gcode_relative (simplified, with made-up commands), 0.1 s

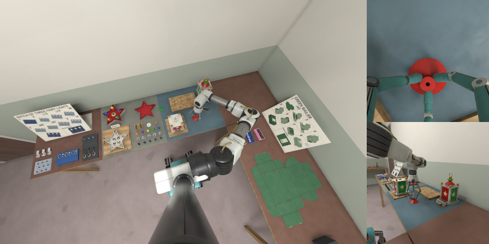R 472 -281 33, 0 0 -100, -56 83 0, 22, tips 0 -17 198, 14 8 199, -15 9 199. Base. Camera 38 -25 1141, 35 -10 -93, -28 -96 0

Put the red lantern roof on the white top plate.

G91 G1 X0.0 Y0.0 Z0.0 A0.0 B0.0 C0.0 S7.2
